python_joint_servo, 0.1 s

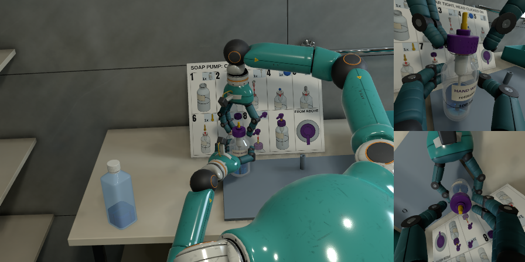R joints 128 69 -84 81 -74 95 -157, 588 -244 959, 0 0 -100, 95 31 1, 47, tips 0 -32 146, 12 32 146, -12 31 147. L joints 72 4 -29 82 -133 32 -109, 595 -248 893, 45 -89 -9, -89 -45 0, 47, tips 0 33 145, 12 -30 147, -12 -32 146. Torso joints 356. Base. Camera -578 674 1768, 73 -48 -48, -58 -81 -7
right.servo_j([2.240, 1.198, -1.459, 1.406, -1.291, 1.666, -2.745])
right.gripper.move(0.047)
right.move_thumb(0.000, -0.032, 0.146)
right.move_index(0.012, 0.032, 0.146)
right.move_middle(-0.012, 0.031, 0.147)
left.servo_j([1.260, 0.069, -0.508, 1.437, -2.324, 0.556, -1.910])
left.gripper.move(0.047)
left.move_thumb(0.000, 0.033, 0.145)
left.move_index(0.012, -0.030, 0.147)
left.move_middle(-0.012, -0.032, 0.146)
torso.move(0.356)
base.move(0.000, 0.000, 0.000)

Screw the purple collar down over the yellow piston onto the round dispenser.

right.servo_j([2.240, 1.198, -1.460, 1.406, -1.291, 1.666, -2.742])
right.gripper.move(0.043)
right.move_thumb(0.000, -0.029, 0.146)
right.move_index(0.012, 0.029, 0.146)
right.move_middle(-0.012, 0.028, 0.147)
left.gripper.move(0.033)
left.move_thumb(0.000, 0.009, 0.138)
left.move_index(0.012, -0.010, 0.141)
left.move_middle(-0.012, -0.015, 0.142)
